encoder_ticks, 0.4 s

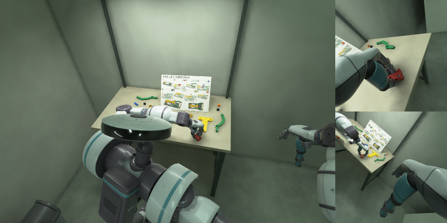R joints 114 93 -54 111 112 -83 -13, 527 -499 385, 0 0 -100, 81 59 1, 119, tips 21 -14 152, 30 130 154, 6 130 155. L joints 91 40 -74 122 39 -79 60, 657 18 22, 0 0 -100, -95 31 0, 18, tips 21 -36 153, 34 -74 155, 9 -75 154. Torso joints 421. Base. Camera -159 -375 1075, 58 46 -67, 58 -81 -6
3349,3110,1434,3313,3321,1103,1899,119,21,-14,152,30,130,154,6,130,155,3080,2504,1208,3433,2492,1144,2726,18,21,-36,153,34,-74,155,9,-75,154,421,0,0,2048

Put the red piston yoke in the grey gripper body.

3348,3110,1434,3314,3320,1103,1900,119,21,-14,152,30,130,154,6,130,155,3108,2564,1238,3482,2540,1110,2747,3,24,-65,145,31,-60,150,8,-64,149,422,0,0,2048
